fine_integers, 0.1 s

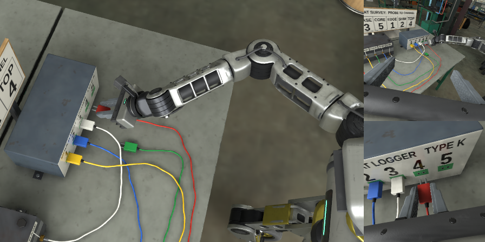R 674 -210 60, 75 0 -66, 0 -100 1, 24. L 266 299 373, 63 -70 -33, -74 -67 1, 110. Camera 460 249 1108, -1 -42 -91, -97 -23 11
67419,-20967,5960,28556,9,12970,2363,26582,29869,37295,20413,-8987,14512,11000

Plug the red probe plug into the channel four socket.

68108,-20934,6087,28541,96,13111,0,26562,29844,37309,20406,-8992,14514,11000
